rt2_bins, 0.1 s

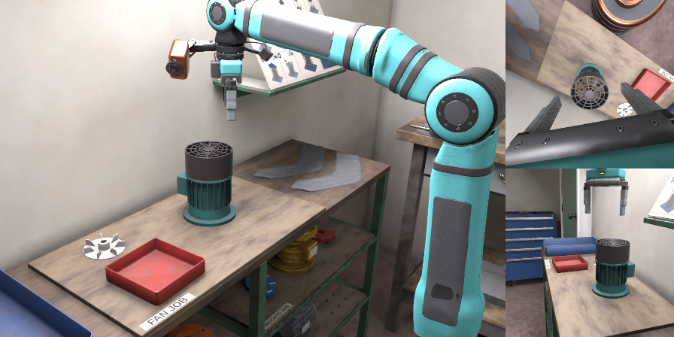R 631 -20 303, 0 0 -100, -66 75 0, 110. Camera -101 936 654, 52 -76 -39, -82 -58 2

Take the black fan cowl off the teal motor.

0 141 137 120 128 128 136 0
